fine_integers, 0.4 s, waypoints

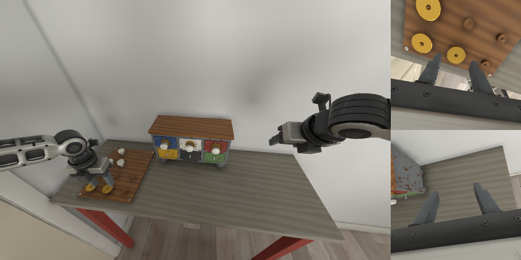R 472 -216 236, 56 2 -83, 5 -100 0, 62. L 336 400 61, 0 0 -100, 18 -98 0, 50. Base. Camera 125 14 528, 78 12 -62, 16 -99 0
47152,-21594,23582,-29896,-693,-9257,6250,33642,40028,6133,31250,2782,-11,5046,0,0,0

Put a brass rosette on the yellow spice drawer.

47158,-21588,23578,-29897,-693,-9255,6250,33631,39879,2842,31306,2890,-4,5046,0,1,1
